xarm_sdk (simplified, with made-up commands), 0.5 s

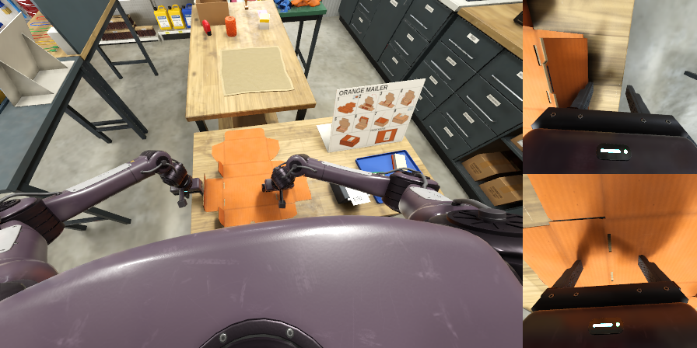R 408 -122 16, 22 0 -97, 1 100 0, 104. L 428 245 22, 1 -2 -100, 2 100 -2, 60. Base. Head -9 63. Camera 114 -7 764, 45 -7 -89, -15 -99 0
right.set_servo_cartesian([408.1, -121.6, 16.4, 179.9, 13.0, 179.4])
right.set_gripper_position(803)
left.set_servo_cartesian([428.4, 244.8, 21.8, -179.1, 0.6, 178.9])
left.set_gripper_position(466)
base.move(0.0, 0.0, 0.0)
head.move(-8.6, 63.0)

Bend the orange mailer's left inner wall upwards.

right.set_servo_cartesian([406.6, -122.1, 2.2, 179.9, 12.8, 179.4])
right.set_gripper_position(804)
left.set_servo_cartesian([422.8, 203.6, 46.6, -150.4, 0.2, 178.5])
left.set_gripper_position(479)
